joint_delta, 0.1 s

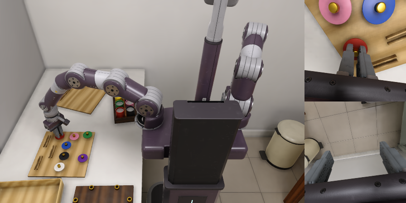R joints 19 9 41 117 0 13 -19, 309 -273 113, 0 0 -100, 0 100 0, 94. L joints 78 61 14 67 0 39 -24, 163 673 31, -1 -1 -100, -81 59 0, 12. Torso joints 717. Base. Camera -732 190 1072, 74 -1 -67, -1 -100 1

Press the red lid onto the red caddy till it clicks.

L500499500500499502500488 B500500500
